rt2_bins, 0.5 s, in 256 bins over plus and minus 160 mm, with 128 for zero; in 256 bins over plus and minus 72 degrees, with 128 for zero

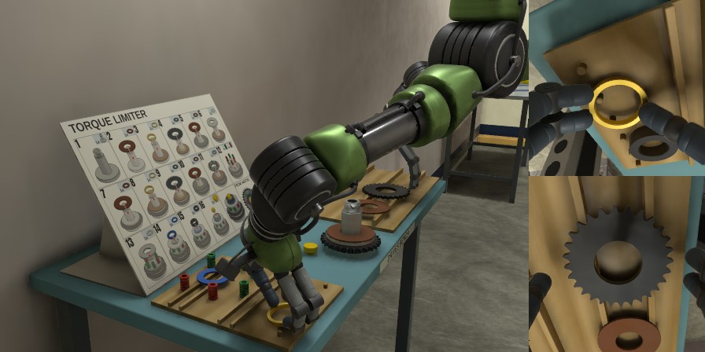R 302 -126 59, 0 0 -100, -100 6 0, 116, tips 0 -67 145, 12 66 147, -12 66 146. L 281 463 15, -9 -17 -98, 88 -47 0, 34, tips 0 26 129, 12 -26 131, -12 -26 131. Base. Camera 14 1018 392, 46 -85 -28, -88 -47 0

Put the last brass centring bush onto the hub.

0 128 128 128 128 128 128 20 128 128 128 128 128 128 128 128 128 139 116 152 130 127 126 216 128 125 127 128 129 128 128 130 127 128 128 128
